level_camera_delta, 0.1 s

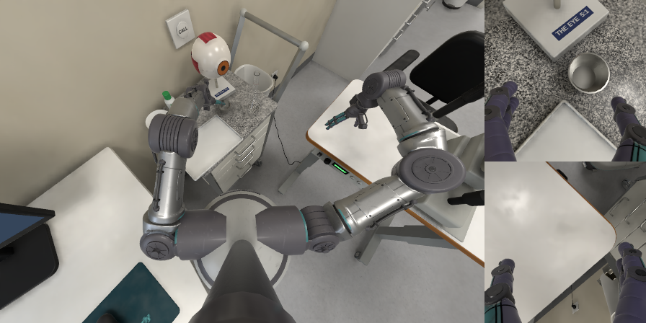R 343 472 317, 0 100 0, -100 0 -4, 83, tips 0 -50 96, 8 49 97, -8 49 97. L -122 539 471, 8 83 56, 99 -1 -12, 79, tips 0 46 96, 8 -45 97, -8 -45 97. Camera 631, 0 93 36, 100 0 0

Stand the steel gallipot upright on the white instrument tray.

R500500500 L517511518509501500501t500501500i500500500m500500500
